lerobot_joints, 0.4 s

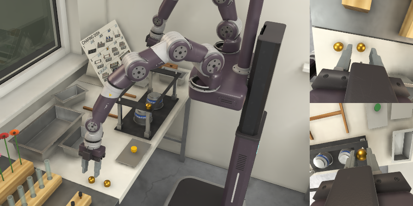R joints 0 19 38 96 0 15 0, 462 -190 1026, 20 0 -98, 1 -100 0, 27. L joints 43 63 36 51 -23 23 68, 398 546 839, 0 21 -98, 100 0 0, 46. Torso joints 842. Base. Camera -204 1395 1861, 31 -77 -55, -92 -39 4
{"right_j1.pos": 0.2, "right_j2.pos": 18.8, "right_j3.pos": 38.4, "right_j4.pos": 96.3, "right_j5.pos": -0.4, "right_j6.pos": 14.9, "right_j7.pos": -0.4, "right_grip.pos": 29, "left_j1.pos": 42.7, "left_j2.pos": 63.5, "left_j3.pos": 35.9, "left_j4.pos": 50.9, "left_j5.pos": -22.9, "left_j6.pos": 22.9, "left_j7.pos": 67.9, "left_grip.pos": 49, "t1.pos": 842.4, "forward.pos": 0.0, "left.pos": 0.0, "turn_left.pos": 0.0}

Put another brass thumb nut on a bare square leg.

{"right_j1.pos": 0.5, "right_j2.pos": 21.4, "right_j3.pos": 39.9, "right_j4.pos": 95.2, "right_j5.pos": -0.1, "right_j6.pos": 12.0, "right_j7.pos": -0.8, "right_grip.pos": 20, "left_j1.pos": 42.7, "left_j2.pos": 63.5, "left_j3.pos": 35.9, "left_j4.pos": 50.9, "left_j5.pos": -22.9, "left_j6.pos": 22.9, "left_j7.pos": 67.9, "left_grip.pos": 49, "t1.pos": 842.4, "forward.pos": -0.1, "left.pos": 0.0, "turn_left.pos": 0.0}
